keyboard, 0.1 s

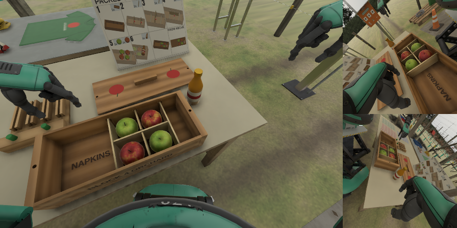R 355 206 316, 0 100 0, -99 0 12, 33, tips 15 14 124, 15 80 125, 6 44 74, -10 40 66, -22 39 60. L -292 273 199, 0 100 -1, -92 -1 -39, 47, tips 16 -4 125, 15 -90 126, 6 -43 75, -10 -40 66, -22 -39 60. Base. Head 3 49. Camera 452, -1 83 55, 100 1 0

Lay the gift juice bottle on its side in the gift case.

R> a5
